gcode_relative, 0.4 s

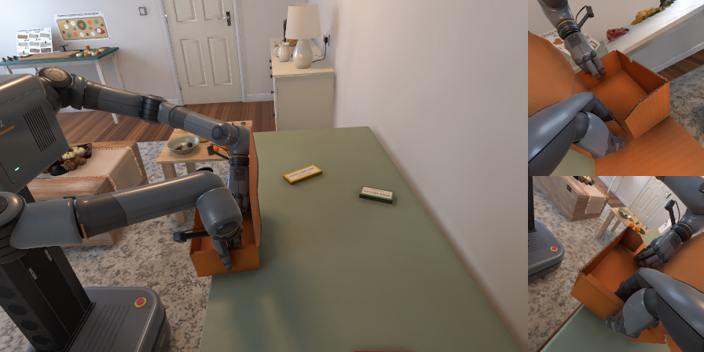R 637 -163 821, 7 -12 -99, -18 98 -13, 8, tips 17 32 124, 24 56 123, 6 56 122, -14 42 52. L 617 59 800, -14 -3 -99, -19 98 0, 0, tips 16 -37 124, 24 -51 125, 6 -50 124, -13 -49 121. Base. Camera 793 -710 1406, -8 84 -53, 100 6 -6

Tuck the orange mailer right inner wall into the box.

T1 G91 G1 X-0.9 Y0.2 Z0.2 A0.0 B0.0 C0.0 S0.0
T1 M100 (thumb) -0.1 -2.9 1.2
T1 M100 (index) 0.1 1.5 0.8
T1 M100 (middle) 0.0 2.1 1.2
